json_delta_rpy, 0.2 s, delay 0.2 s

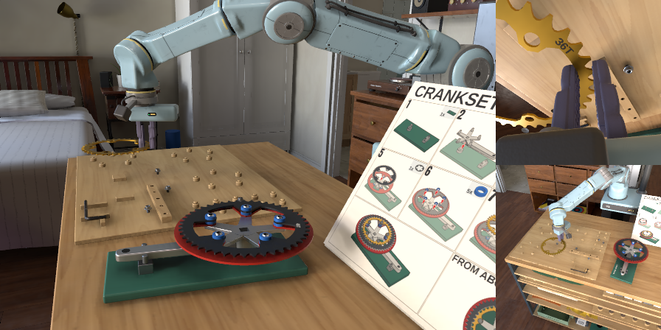R 711 -229 930, -1 -1 -100, -94 33 0, 12. Base. Camera 822 714 1156, -34 -89 -29, -93 35 1

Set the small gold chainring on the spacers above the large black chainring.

{"arm": {"position": {"x": -11.9, "y": 45.1, "z": -0.5}, "rotation": {"roll": 0.2, "pitch": -0.3, "yaw": 15.1}, "grip": 0.00}}
